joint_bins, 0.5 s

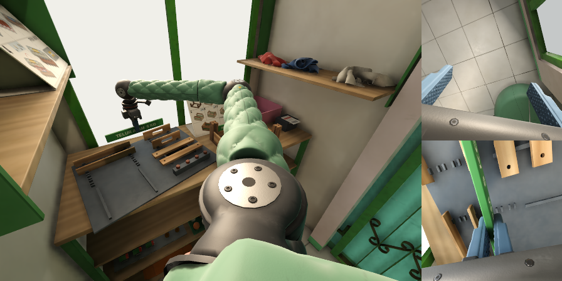R joints 81 81 -82 92 88 -88 -47, 697 -714 191, 0 0 -100, -84 54 0, 8. L joints -16 77 -2 137 58 -91 61, 457 466 51, 6 16 -98, 25 -96 -14, 110. Torso joints 702. Base. Head -72 34. Camera 86 -85 659, 26 -79 -56, -95 -31 1

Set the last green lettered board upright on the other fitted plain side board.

114 177 132 158 133 140 118 0 129 128 127 127 128 128 128 255 128 128 128 128 128 128
